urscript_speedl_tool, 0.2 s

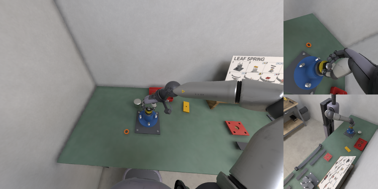R 39 468 301, 1 100 -1, -96 1 28, 29, tips 13 18 104, 20 60 105, 4 60 105, -8 36 47. Base. Head 4 49. Camera 645, 0 75 66, 100 0 0

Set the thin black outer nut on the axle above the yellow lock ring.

speedl(in_tool([-0.003, -0.002, -0.002, -0.02, -0.02, -2.01]), a=5)
rq_move(133)
set_thumb([0.004, -0.024, 0.000])
set_index([0.000, 0.012, 0.000])
set_middle([0.005, 0.014, 0.000])
set_ring([0.000, -0.005, 0.020])
set_base([0.000, 0.000, 0.00])
set_head([0.00, 0.00])
